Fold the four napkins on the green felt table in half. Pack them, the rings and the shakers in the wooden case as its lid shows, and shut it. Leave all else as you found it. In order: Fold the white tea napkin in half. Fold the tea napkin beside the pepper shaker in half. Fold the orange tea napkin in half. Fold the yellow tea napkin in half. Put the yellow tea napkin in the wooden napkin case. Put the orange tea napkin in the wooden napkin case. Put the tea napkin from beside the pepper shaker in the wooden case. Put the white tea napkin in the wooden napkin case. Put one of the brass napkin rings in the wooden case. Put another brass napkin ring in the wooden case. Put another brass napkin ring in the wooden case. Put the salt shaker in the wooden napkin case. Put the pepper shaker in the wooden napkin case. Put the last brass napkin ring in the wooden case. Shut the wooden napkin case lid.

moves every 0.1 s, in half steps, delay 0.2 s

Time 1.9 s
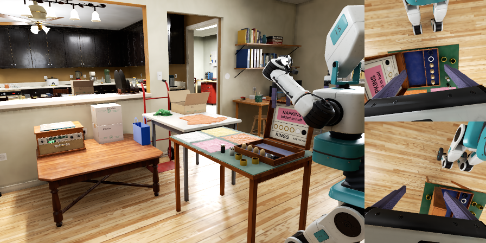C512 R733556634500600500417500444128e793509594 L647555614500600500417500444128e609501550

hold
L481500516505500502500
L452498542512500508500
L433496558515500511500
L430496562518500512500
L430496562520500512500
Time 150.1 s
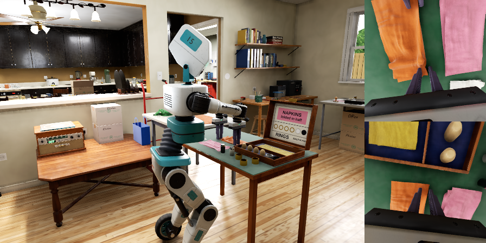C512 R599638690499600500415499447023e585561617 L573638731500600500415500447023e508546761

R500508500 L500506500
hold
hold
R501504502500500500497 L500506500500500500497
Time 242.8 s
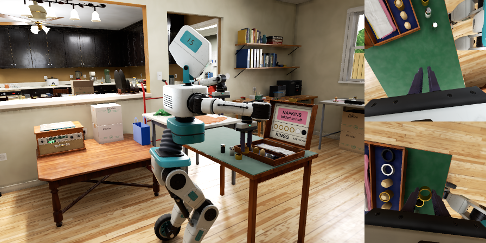C512 R594619606500600500415500448042e589546530 L570583703500600500406500466016e519533755

R531498568
R531498568
R531498568
R531498568
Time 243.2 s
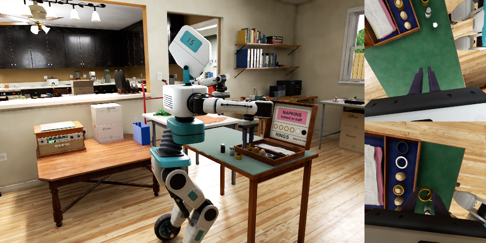C512 R601619621500600499415499448042e597546544 L570583703500600500406500466016e519532755

R531498568
R531498568
R529498564e509492563
R521502550e505496545
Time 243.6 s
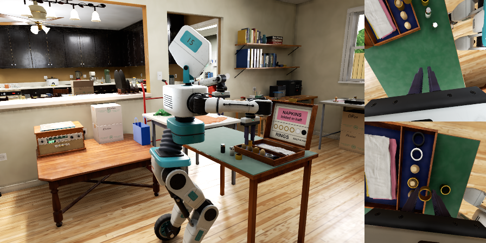C512 R608619637500600499415499448042e602547563 L570583703500600500406500466016e519532755

R513508534e502502533
R510512526
R511512522
R505506513
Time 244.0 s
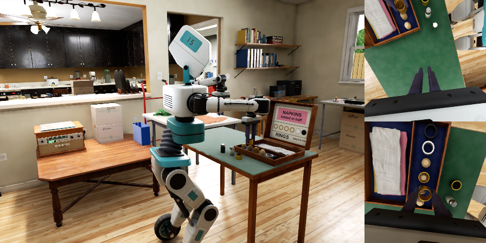C512 R612620646500600500415500448042e603546571 L570583703500600500406500466016e519532755

R501502504
hold
hold
R500506500
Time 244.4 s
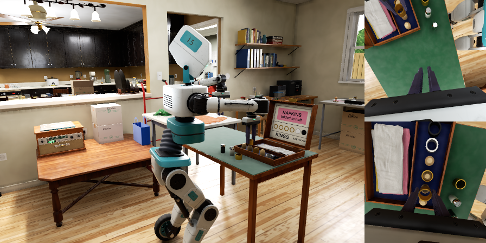C512 R613621648500600500415500448042e603547574 L570583703500600500406500466016e519532755

R500514500
R500518500
R500518500
R500518500
R500516500
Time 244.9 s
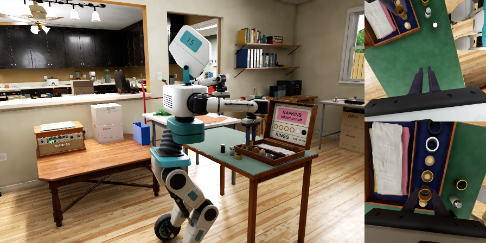C512 R613624648500600500415500448042e603549574 L570583703500600500406500466016e519532755

R500516500
R500518500
R500518500
R500516500
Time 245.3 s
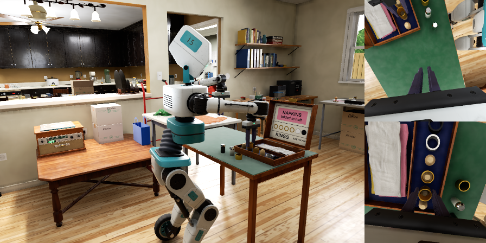C512 R613627648500600500415500448042e602551574 L570583703500600500406500466016e519532755

R500516500
R500516500
R500510500
hold
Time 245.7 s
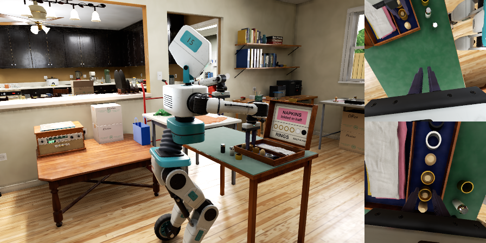C512 R613631648500600500415500448042e602553574 L570583703500600500406500466016e519532755

hold
R500500500500500500517
hold
hold
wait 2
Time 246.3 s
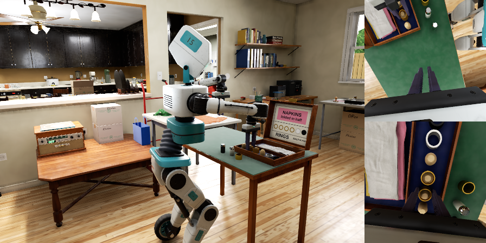C512 R613633648500600500415500448042e602553575 L570583703500600500406500466016e519532755

hold
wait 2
R500482500
R500464500
R500458500
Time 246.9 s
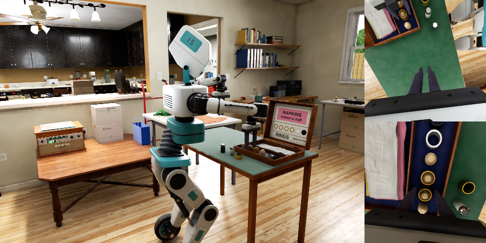C512 R613632648500600500415500448059e602553575 L570583703500600500406500466016e519532755

R497460497
R481458479
R464462462e500474455
R453478452
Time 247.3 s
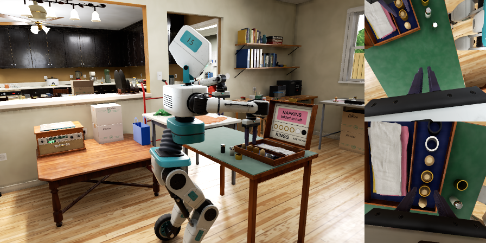C512 R612623647500600500415500448059e603550574 L570583703500600500406500466016e519532755

R451498450
R453506450
R452508448
R452508448
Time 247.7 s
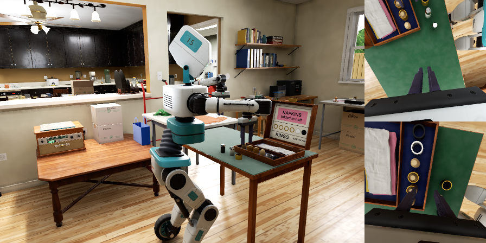C512 R602620637501600500415501448059e602546563 L570583703500600500406500466016e519533755

R455508451
R464516462
R474526476
R480528482
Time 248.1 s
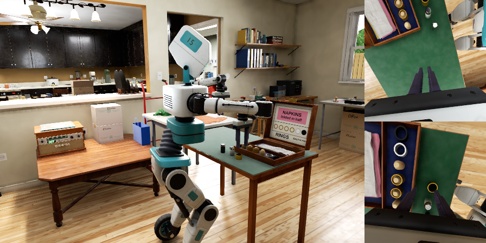C512 R592621626501600500415501448059e600548552 L570583703500600500406500466016e519532755

R483528483
R489530489
R497530497
R500528500e501504502
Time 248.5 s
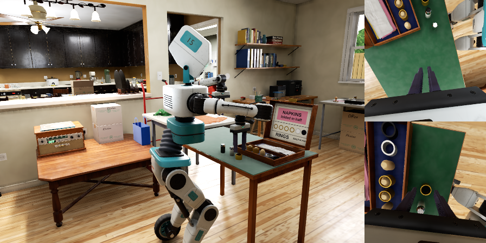C512 R588628622500600500415500448059e598551548 L570583703500600500406500466016e519532755

R501528502e501506502
R500528500
R500528500
R500518500
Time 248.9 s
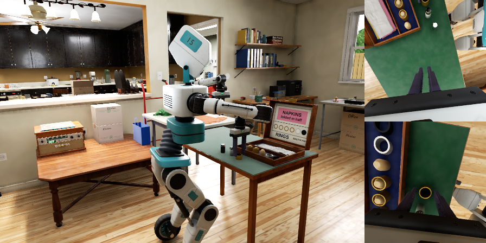C512 R588634622500600500415500448059e598553549 L570583703500600500406500466016e519532755

hold
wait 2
R502500499500500500496
hold
hold
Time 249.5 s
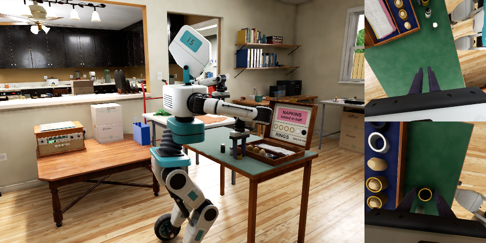C512 R588637622500600500415500448059e598555549 L570583703500600500406500466016e519532755

hold
R500498500500500500496
hold
R500500500500500500496
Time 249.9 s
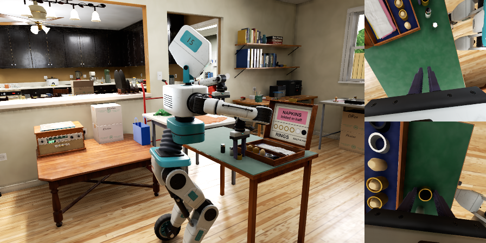C512 R588637622500600500415500448051e598555549 L570583703500600500406500466016e519532755

hold
R500500500500500500496
hold
R500500500500500500496
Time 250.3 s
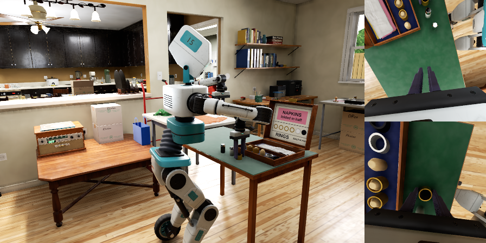C512 R588637622500600500415500448043e598555549 L570583703500600500406500466016e519532755

hold
R500500500500500500496
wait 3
R500482500
R500462500
R500454500
R501456502
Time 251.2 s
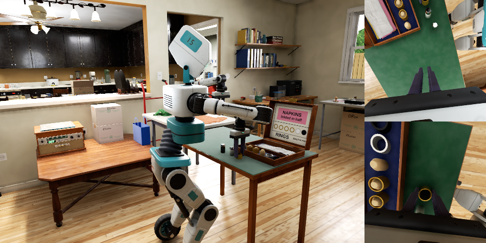C512 R588634622500600500415500448042e598554549 L570583703500600500406500466016e519532755

R509458512
R516462524
R520464529
R521466533
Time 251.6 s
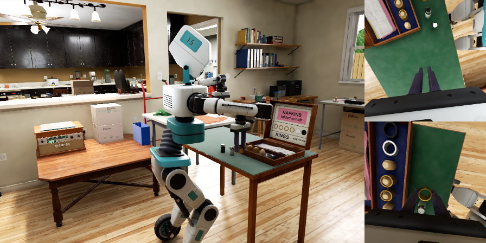C512 R589625623500600500415500448042e598550549 L570583703500600500406500466016e519532755

R527478547
R532490567e515492565
R534496577e513494572
R535496579e509500572
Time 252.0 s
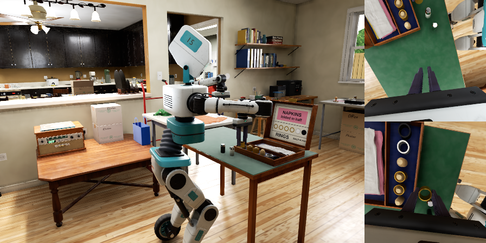C512 R594619633500600499415499448042e601547556 L570583703500600500406500466016e519532755

R535496579e504502571
R533498575e501496568
R524506557
R514510537
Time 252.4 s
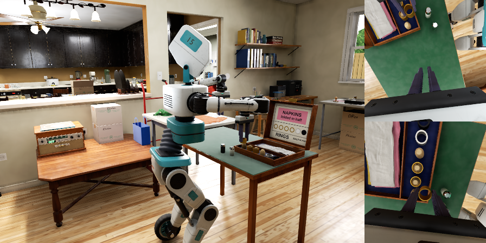C512 R602618650499600499415499447042e603547573 L570583703500600500406500466016e519532755

R510512526
R509512524
R505506518
hold
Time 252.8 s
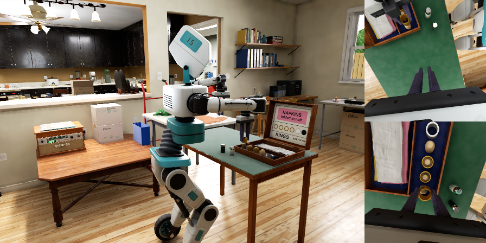C512 R605620658500600499415500448042e602547583 L570583703500600500406500466016e519532755

hold
R501500497
hold
hold
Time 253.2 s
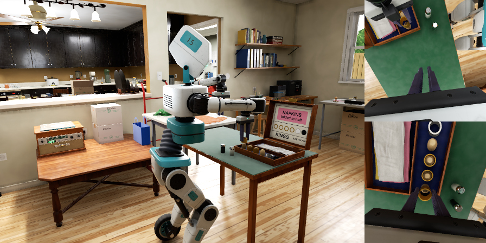C512 R606621660500600500415500447042e602548585 L570583703500600500406500466016e519532755

R500506500
R500514500
R500518500
R500518500
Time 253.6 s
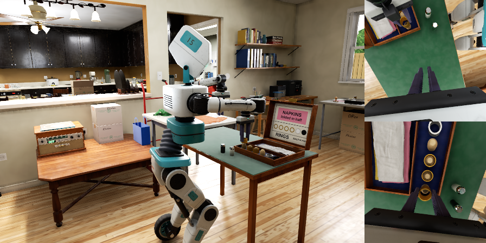C512 R606622660500600500415500447042e602548585 L570583703500600500406500466016e519532755

R500518500
R500518500
R500518500
R500516500
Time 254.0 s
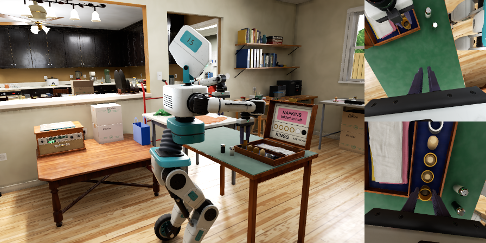C512 R606626660500600500415500447042e602550585 L570583703500600500406500466016e519532755

R500516500
R500516500
R500518500
R500516500
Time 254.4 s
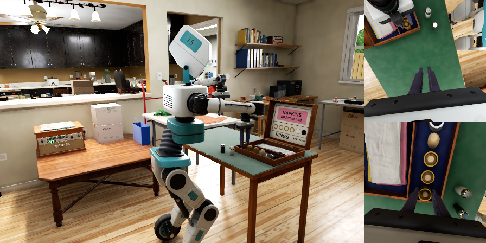C512 R606630660500600500415500447042e601552585 L570583703500600500406500466016e519532755

R500510500
hold
hold
R500504500500500500515
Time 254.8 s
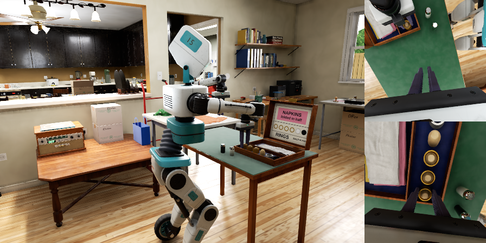C512 R606632660500600500415500447042e601554586 L570583703500600500406500466016e519532755

hold
hold
hold
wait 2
R500480500
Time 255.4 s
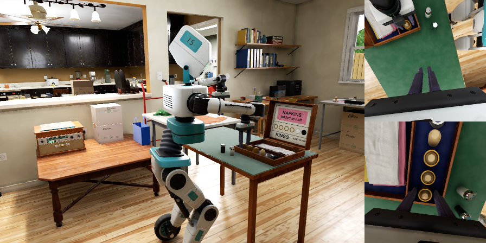C512 R606633660500600500415500447057e601554586 L570583703500600500406500466016e519532755

R500462500
R500456500
R497458497
R483456483e505472479
